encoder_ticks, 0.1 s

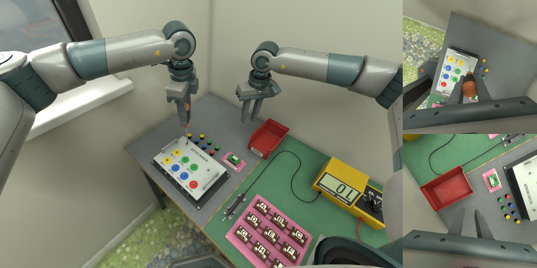R joints 85 51 -88 103 -95 88 -128, 605 -312 124, 1 0 -100, 1 100 0, 30. L joints 91 9 -86 91 -89 94 145, 580 -56 199, 0 0 -100, 89 -46 0, 29. Torso joints 711. Base. Head -12 49. Camera 133 -18 633, 64 -13 -76, -21 -98 0
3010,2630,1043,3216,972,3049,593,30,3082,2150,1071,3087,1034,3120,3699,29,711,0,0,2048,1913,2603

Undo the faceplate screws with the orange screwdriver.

3009,2630,1043,3216,972,3049,593,30,3087,2146,1077,3113,1036,3125,3337,0,711,0,0,2048,1914,2603
